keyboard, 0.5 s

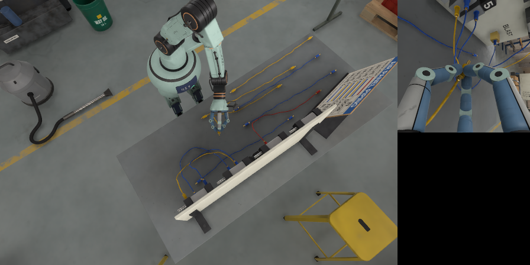R 12 1093 442, -3 50 -87, -87 -45 -23, 6, tips 0 -11 144, 7 4 143, -9 11 146. Base. Camera 2083, -8 93 36, 100 8 0

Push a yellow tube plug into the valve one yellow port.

> d71 f11 s4 i2 q17 x6 thumb 0 2 -1 index 0 -1 0 middle 2 -1 -1
